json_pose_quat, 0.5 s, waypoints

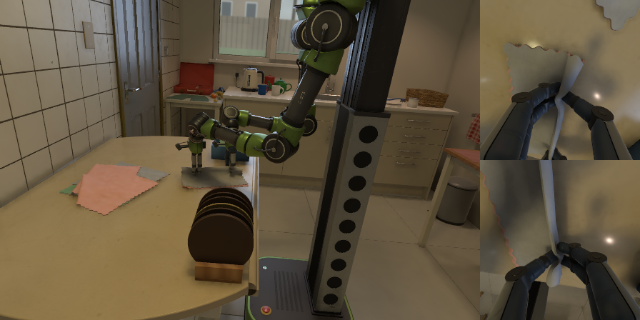R 360 -109 821, 0 1 -100, 30 -95 -1, 0, tips 0 -10 146, 12 4 147, -12 4 147. L 509 -53 822, 0 0 -100, 36 -93 0, 0, tips 0 8 145, 12 -5 146, -12 -6 146. Base. Camera 279 1116 1342, 3 -93 -36, -100 -6 6
{"right": {"position": [0.360, -0.109, 0.821], "rotation": [0.003, -0.989, -0.150, 0.001], "gripper": 0.000, "thumb": [0.000, -0.010, 0.146], "index": [0.012, 0.004, 0.147], "middle": [-0.012, 0.004, 0.147]}, "left": {"position": [0.509, -0.053, 0.822], "rotation": [0.001, -0.983, -0.183, -0.002], "gripper": 0.000, "thumb": [0.000, 0.008, 0.145], "index": [0.012, -0.005, 0.146], "middle": [-0.012, -0.006, 0.146]}, "base": [0.000, 0.000, 0.000]}

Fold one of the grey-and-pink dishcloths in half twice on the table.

{"right": {"position": [0.365, -0.123, 0.804], "rotation": [0.001, -0.990, -0.139, -0.001], "thumb": [0.000, 0.015, 0.132], "index": [0.012, -0.015, 0.137], "middle": [-0.012, -0.016, 0.137]}, "left": {"position": [0.514, -0.067, 0.804], "rotation": [0.005, -0.982, -0.189, 0.000], "thumb": [0.000, -0.015, 0.132], "index": [0.012, 0.014, 0.137], "middle": [-0.012, 0.013, 0.137]}}
